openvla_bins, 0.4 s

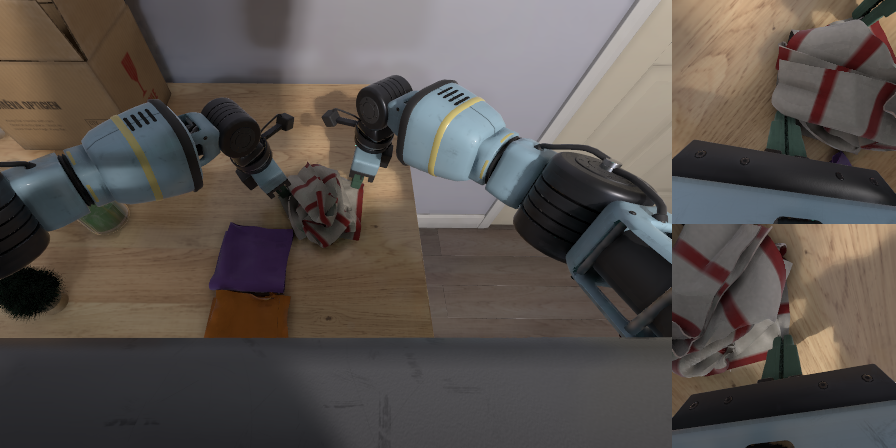R 45 -92 706, -16 49 85, 19 -83 52, 2. L -113 -71 692, 23 37 90, 56 71 -43, 2. Base. Head 0 58. Camera 1337, 0 -53 -85

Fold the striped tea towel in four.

133 117 114 132 123 124 0 129 115 116 127 128 143 0 128 128 128 128 128
